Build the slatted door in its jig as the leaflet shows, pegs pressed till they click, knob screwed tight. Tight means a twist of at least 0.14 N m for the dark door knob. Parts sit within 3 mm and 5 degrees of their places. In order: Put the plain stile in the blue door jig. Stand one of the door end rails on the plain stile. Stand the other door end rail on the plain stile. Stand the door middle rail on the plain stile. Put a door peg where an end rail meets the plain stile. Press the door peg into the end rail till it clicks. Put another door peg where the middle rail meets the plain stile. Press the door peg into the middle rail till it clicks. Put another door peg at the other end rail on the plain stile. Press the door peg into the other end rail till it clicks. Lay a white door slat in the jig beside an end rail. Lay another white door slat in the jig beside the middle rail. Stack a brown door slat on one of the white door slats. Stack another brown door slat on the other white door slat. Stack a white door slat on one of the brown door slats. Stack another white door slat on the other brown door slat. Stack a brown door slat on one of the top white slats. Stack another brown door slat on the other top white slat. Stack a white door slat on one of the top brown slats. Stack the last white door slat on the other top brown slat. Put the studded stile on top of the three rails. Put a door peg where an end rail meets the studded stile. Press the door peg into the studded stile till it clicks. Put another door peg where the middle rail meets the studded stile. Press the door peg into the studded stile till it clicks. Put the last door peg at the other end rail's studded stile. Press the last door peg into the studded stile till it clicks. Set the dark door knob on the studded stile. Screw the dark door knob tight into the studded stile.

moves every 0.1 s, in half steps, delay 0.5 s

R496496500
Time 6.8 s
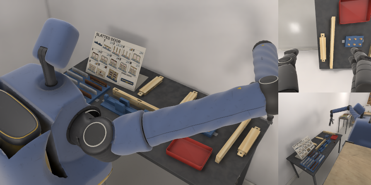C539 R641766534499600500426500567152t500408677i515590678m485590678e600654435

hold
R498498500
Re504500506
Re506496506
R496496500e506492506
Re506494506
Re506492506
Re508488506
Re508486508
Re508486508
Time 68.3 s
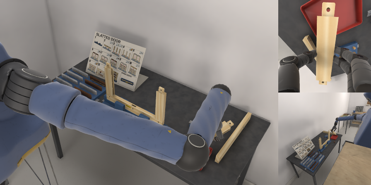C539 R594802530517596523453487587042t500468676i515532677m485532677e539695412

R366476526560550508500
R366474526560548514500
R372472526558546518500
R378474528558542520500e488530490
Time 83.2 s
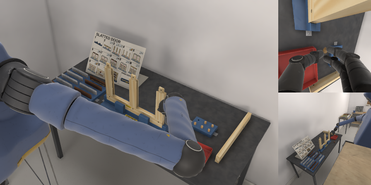C539 R551809554533583544553445564002t500486676i515515678m485506676e538703413

R406490528538530514500e478572514
R408488544538530516500
R412492556538528518500
R414496564538528518500
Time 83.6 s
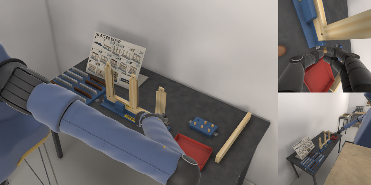C539 R527808550543570558568433530002t500486676i515514678m485506676e531708399

R416498570538526518500e440642574
R414502572536524516500e430642580
R414506572536522514500e416640582
R410514568536520512500e402636580
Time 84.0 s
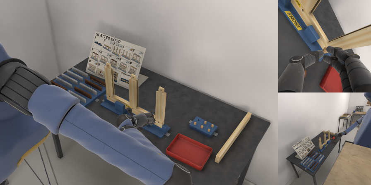C539 R509805558547560565580439498002t500486676i515514678m485506676e526725404

R406520566538518508500e394628576
R398526564540516506500e386620572
R388532564542514506500e378612570
R380538564544512506500e374600568
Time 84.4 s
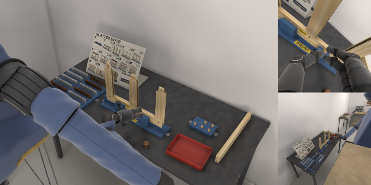C539 R492804573551550571584455471002t500486676i515514678m485506676e513753420

R378540562546510504500e374586568
R384542562544508502500e358580548
R394542564542504502500e334578524
R416538564536502502500e346564516
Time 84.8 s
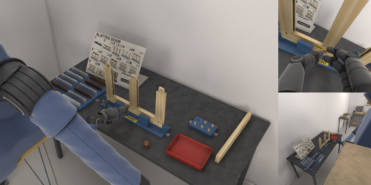C539 R472809586555533576583472452002t500486676i515514678m485506676e491777435

R448530562526500500500e382542522
R482518556516500500500
R504508542
R510502526
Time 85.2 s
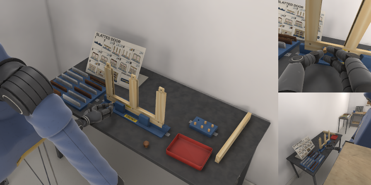C539 R450817600559511580581492441002t500486676i515514678m485506676e461795445

R506498510
hold
hold
hold
